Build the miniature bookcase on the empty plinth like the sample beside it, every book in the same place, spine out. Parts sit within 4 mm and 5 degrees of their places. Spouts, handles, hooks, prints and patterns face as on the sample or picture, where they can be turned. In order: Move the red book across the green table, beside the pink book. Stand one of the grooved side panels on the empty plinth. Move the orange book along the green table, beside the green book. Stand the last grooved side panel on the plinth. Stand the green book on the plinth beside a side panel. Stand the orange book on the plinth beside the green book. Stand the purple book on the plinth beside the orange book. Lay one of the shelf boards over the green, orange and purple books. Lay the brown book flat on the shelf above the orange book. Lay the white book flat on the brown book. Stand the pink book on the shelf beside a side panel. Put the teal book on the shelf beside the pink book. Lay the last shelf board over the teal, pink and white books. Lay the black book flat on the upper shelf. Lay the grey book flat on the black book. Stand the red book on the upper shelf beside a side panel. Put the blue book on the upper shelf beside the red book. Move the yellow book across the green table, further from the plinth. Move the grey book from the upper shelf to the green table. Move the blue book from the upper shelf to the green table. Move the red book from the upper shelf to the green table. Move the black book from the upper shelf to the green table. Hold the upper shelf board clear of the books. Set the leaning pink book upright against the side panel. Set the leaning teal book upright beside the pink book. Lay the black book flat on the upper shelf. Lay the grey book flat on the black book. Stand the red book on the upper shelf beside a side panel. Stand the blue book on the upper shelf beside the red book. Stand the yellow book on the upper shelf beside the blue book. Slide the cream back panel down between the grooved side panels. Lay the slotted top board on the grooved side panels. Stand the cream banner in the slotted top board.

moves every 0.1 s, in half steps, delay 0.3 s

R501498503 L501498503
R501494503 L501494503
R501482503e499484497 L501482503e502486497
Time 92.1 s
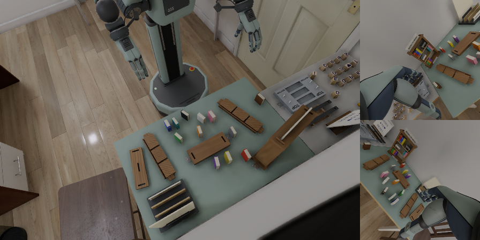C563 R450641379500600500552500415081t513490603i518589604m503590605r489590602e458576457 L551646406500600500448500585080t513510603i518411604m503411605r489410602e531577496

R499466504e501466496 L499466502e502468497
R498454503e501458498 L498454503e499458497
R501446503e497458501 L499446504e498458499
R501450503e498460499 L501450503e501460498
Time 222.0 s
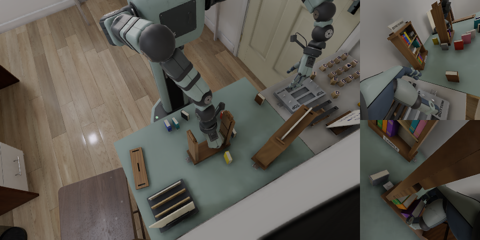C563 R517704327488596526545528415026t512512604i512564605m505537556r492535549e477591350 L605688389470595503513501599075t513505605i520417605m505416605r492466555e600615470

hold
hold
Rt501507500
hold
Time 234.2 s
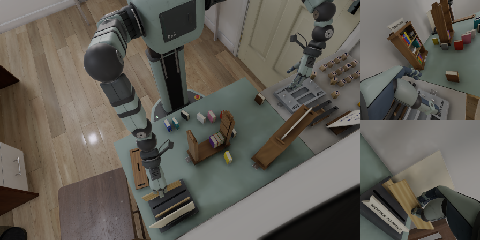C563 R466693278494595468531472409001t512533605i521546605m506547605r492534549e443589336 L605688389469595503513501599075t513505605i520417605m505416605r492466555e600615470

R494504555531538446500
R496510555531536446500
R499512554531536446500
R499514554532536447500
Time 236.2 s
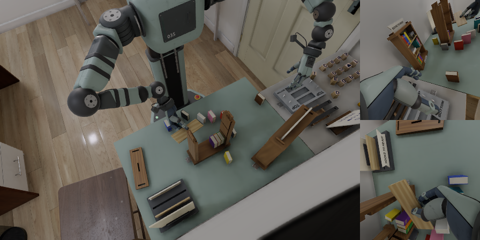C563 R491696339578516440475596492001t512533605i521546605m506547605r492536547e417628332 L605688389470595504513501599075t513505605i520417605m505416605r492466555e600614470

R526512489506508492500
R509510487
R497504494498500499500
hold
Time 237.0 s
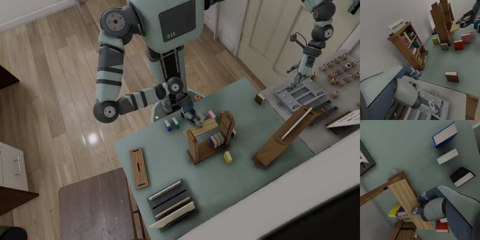C563 R504699342563513424492599510001t512533605i521546605m506547605r492536547e420654340 L604688389470595503513501599075t513505605i520417605m505416605r492466555e600614470

hold
R497500501
hold
R496500503r499498501
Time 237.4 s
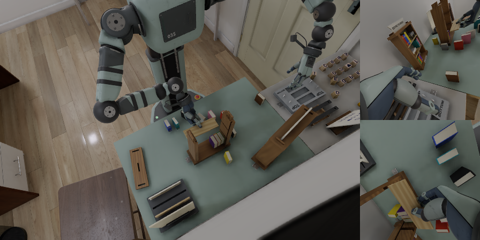C563 R504699341563513424492599510001t512533604i521546605m506547605r492536547e419654340 L605688389470595503513501599075t513505605i520417605m505416605r492466555e600614470

hold
hold
Rr500498501
hold
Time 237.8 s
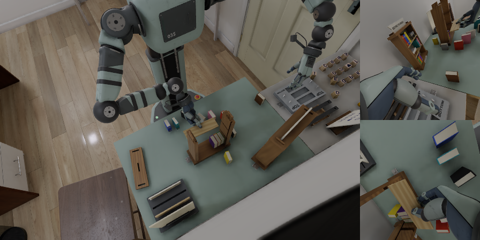C563 R504699341563513424491599510001t512533605i521546605m506547605r492536547e419654341 L605688389470595503513501599075t513505605i520417605m505416605r492466555e600614470

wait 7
R496500503
hold
hold
R499502502502498496500
R501502498501496494500
R498502495500496491500
R501500494500496491500e468520522
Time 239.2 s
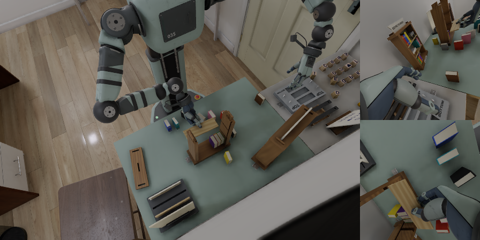C563 R504699341563513424492599510001t512533604i521546605m506547605r491532549e419654340 L605688389470595503513501599075t513505605i520417605m505416605r492466555e600614470

R499500497
R496500500501500498500
hold
hold
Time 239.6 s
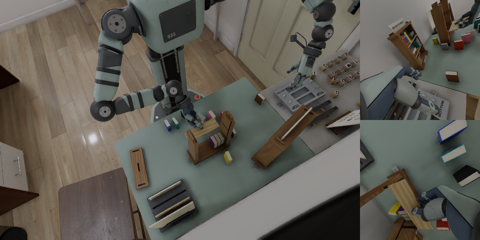C563 R505699340566510426497599511001t512533605i521546605m506547605r491532549e414658344 L605688389470595503513501599075t513505605i520417605m505416605r492466555e600615470

hold
R500498500
R502496496
R499498497498500499500
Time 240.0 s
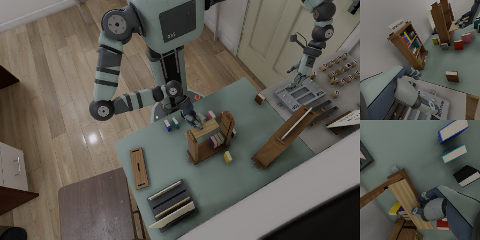C563 R505700340566510426497599511001t512533605i521546605m506547605r491532549e412659345 L605688389470595503513501599075t513505605i520417605m505416605r492466555e600615470

hold
R498500499
R500500496
R504498493
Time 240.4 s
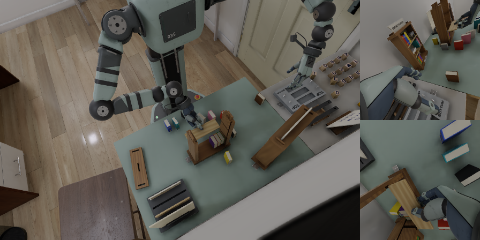C563 R505699339566510426497599511001t512533604i521546605m506547605r491532549e412659346 L605688389470595503513501599075t513505605i520417605m505416605r492466555e600615470

R502500492
R502500492
R501500494
hold
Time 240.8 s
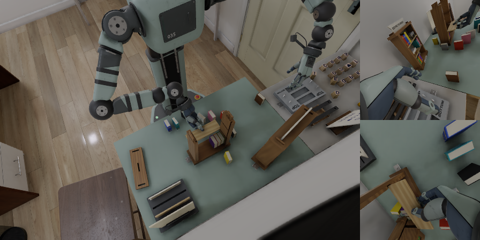C563 R506699338566510426497599511001t512533604i521546605m506547605r491532549e411661347 L605688389470595503513501599075t513505605i520417605m505416605r492466555e600615470

hold
hold
hold
hold
R503498495
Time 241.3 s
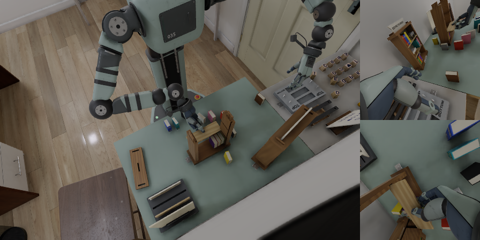C563 R507699336566510426498599511001t512533605i521546605m506547605r491532549e410662349 L605688389470595503513501599075t513505605i520417605m505416605r492466555e600615470

R507498486
R508500480
R510500476
R510498476
R508498480503498499500
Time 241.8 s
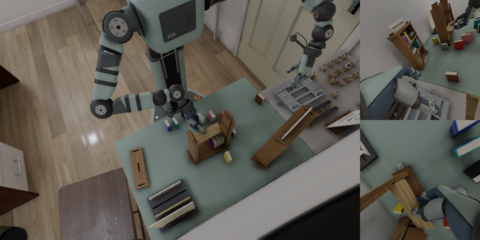C563 R508699334566510426497599511001t512533604i521546605m506547605r491532549e409664350 L605688389470595503513501599075t513505605i520417605m505416605r492466555e600615470

R506500485
R502500492500500500500
hold
hold
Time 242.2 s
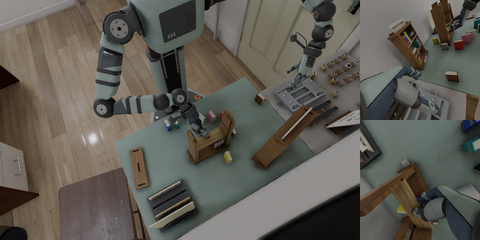C563 R510699329566510426498599512001t512533604i521546605m506547605r491532549e410667353 L605688389470595503513501599075t513505605i520417605m505416605r492466555e600615470

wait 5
R498498499
hold
hold
Rt501512496i498493498m499495498
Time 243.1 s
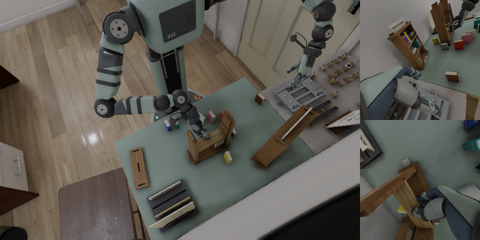C563 R511699328566510426498599512001t512533604i521546605m506547605r491532549e411668353 L605688389470595503513501599075t513505605i520417605m505416605r492466555e600615470

Rt500504499i499498499m500498499
Rt500499500i500501500m500501500
hold
Rt500499500i500501500m500501500
Ri500501500m500501500
Rt500497500i500503500m500503500
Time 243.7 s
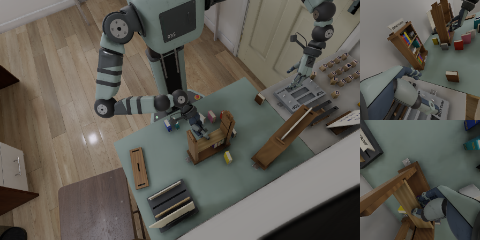C563 R511699328566510426498599512004t512531605i521547606m506548605r491532549e411668353 L605688389470595503513501599075t513505605i520417605m505416605r492466555e600615470

Rt500494500i500507500m500506500r500500502
Rt501494500m500506500r500501504
Rr500501505
Ri499502500m500501500
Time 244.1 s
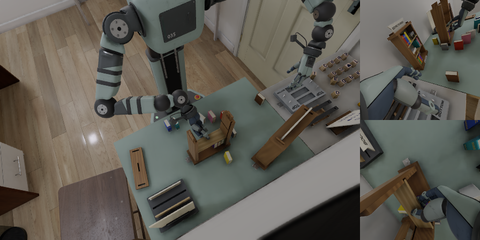C563 R511699328566510426498599512008t512530605i521549606m506550605r491532549e411668353 L605688389470595503513501599075t513505605i520417605m505416605r492466555e600615470

Rr500501503
hold
R494500508
R490500519
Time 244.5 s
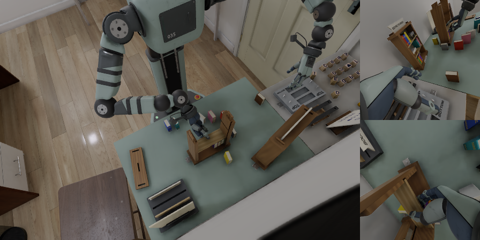C563 R511699328566510426498599512018t513525605i520555606m506555606r491533554e411668353 L605688389470595503513501599075t513505605i520417605m505416605r492466555e600615470

R488498528497498501500
R490498531496494500500
R501498532492488503500
R512498529488484505500
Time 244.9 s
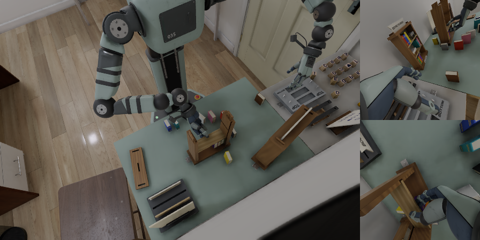C563 R510699330567510426497599511018t513524605i520555606m506555605r491534555e410667353 L605688389470595503513501599075t513505605i520417605m505416605r492466555e600615470

R513498518488486505500
R508498511492490503500
R503498506
hold
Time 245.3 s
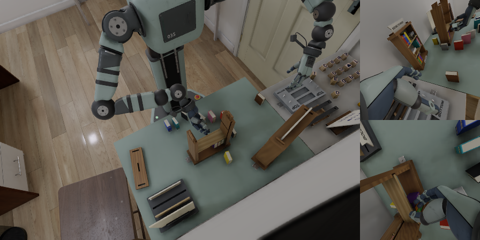C563 R511698336572508431494600505018t513524605i520555606m506555605r491534555e412663349 L605688389470595503513501599075t513505605i520417605m505416605r492466555e600615470

R496500503500500500500
hold
hold
hold
Rt499499500i500501500
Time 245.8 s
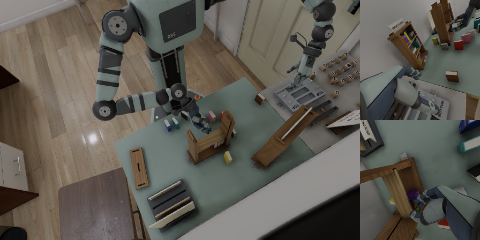C563 R513698338575506434493600501018t513524605i520555606m506555605r491534555e413662347 L605688389470595503513501599075t513505605i520417605m505416605r492466555e600615470

Rt499491501i499510501m499494495
Rt499479501i497522501m499484480
Rt500470499i495529499m499483467
Rt501473497i495524497m501489468
Ri496514496m501496478
hold
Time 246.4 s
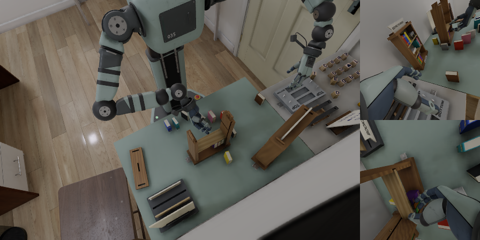C563 R513698337575506434493600501027t512517606i519564607m504547599r491534555e413662347 L605688389470595503513501599075t513505605i520417605m505416605r492466555e600615470

Rm500500495
Rm500501497
Rt500499500
hold
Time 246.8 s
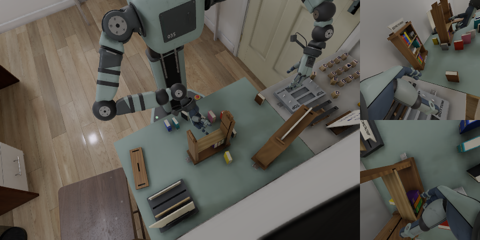C563 R513698337575506434493600501057t513491603i513586605m505536566r491534555e413662347 L605688389470595503513501599075t513505605i520417605m505416605r492466555e600615470

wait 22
R503498506496494503500t500507502i500498501
R511496513491488504500t500511502i500494501
R523494521483478507500t500513501i500491500
R535492527475470509500t500511500i500490500
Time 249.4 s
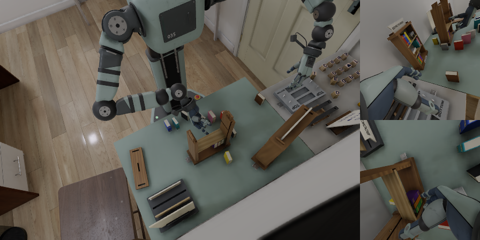C563 R513698337575506434493600501060t513489603i513586605m505537563r491534555e413662347 L605688389470595503513501599075t513505605i520417605m505416605r492466555e600615470

R549490537466460514500t500503500i500498500m500500499
R556488543459452517500i499500500
R557488546457450518500t499502500i499498500
R559488547457450518500t500507500i500495500
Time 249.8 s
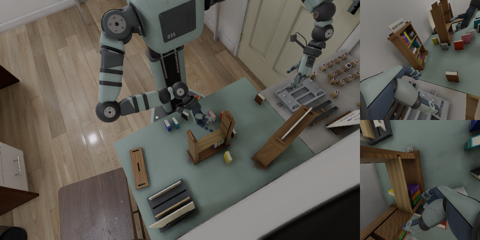C563 R518697342584503446488598487042t513502605i513577605m505537563r491534555e420659343 L605688389470595503513501599075t513505605i520417605m505416605r492466555e600615470

R562490546456450515500t500513499i500490500m500500498r500500498
R566492546454448514500t500499500i500499500m500500501r501500500e559478495
R566494546454450514500t500497500m500500501
R564494545452452513500t500494500r500500501
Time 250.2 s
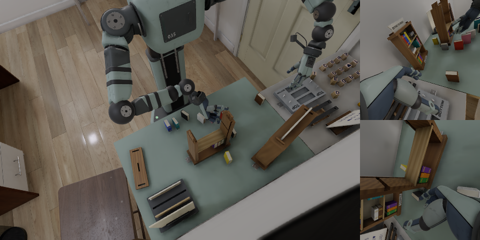C563 R533695352598504480487587452038t512505605i513575606m505537562r491534555e435653338 L605688389470595504513501599075t513505605i520417605m505416605r492466555e600615470

R567498544451452513500
R570500543449452512500
R570504543449454507500
R572506544448454504500
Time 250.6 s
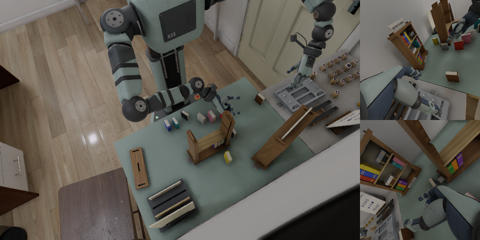C563 R548694363598514514503563422036t513506605i513573606m505537562r492534555e450647337 L605688389470595503513501599075t513505605i520417605m505416605r492466555e600614470

R572508544448456504500
R568510542450458505500
R557518537460464504500
R542526527470472502500e541508535
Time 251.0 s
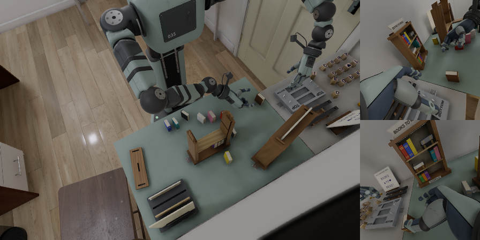C563 R564695374587531539530529409038t513505604i512573606m505537563r491534555e467640341 L605688389470595504513501599075t513505605i520417605m505416605r492466555e600614470

R523528517481484501500e525516526
R506524505493494501500
R499514502
R497504501
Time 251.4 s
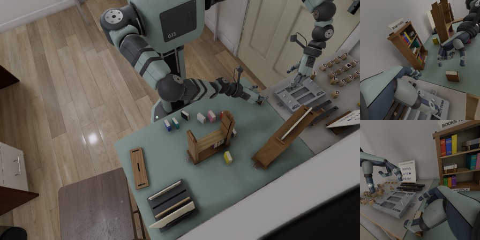C563 R577700382573548549555502416038t513505604i513573606m505537563r491534555e480637349 L605688389470595503513501599075t513505605i520417605m505416605r492466555e600614470

hold
hold
hold
R497506501
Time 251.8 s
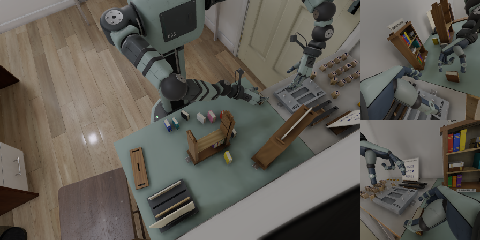C563 R578704383572550549557499418038t513505604i513573606m505537563r491534555e482639351 L605688389470595503513501599075t513505605i520417605m505416605r492466555e600614470

R496514500
R496524500498502499500
R496530500
R497526501
R498518499
